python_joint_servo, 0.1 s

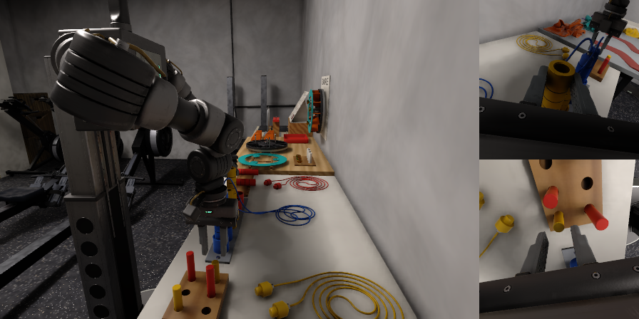R joints 76 59 -106 120 -68 -19 -117, 376 -373 109, 0 0 -100, -100 9 0, 33. L joints 38 36 -98 118 21 -14 -145, 387 -25 182, 41 -90 -17, -91 -42 0, 32. Torso joints 835. Base. Camera 473 -924 474, -6 96 -26, 100 5 -2
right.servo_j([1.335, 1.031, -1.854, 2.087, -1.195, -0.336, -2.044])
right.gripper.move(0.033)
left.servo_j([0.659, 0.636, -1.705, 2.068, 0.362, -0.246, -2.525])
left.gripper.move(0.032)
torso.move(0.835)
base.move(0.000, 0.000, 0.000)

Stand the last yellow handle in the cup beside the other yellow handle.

left.servo_j([0.638, 0.625, -1.708, 2.021, 0.370, -0.208, -2.533])
left.gripper.move(0.026)
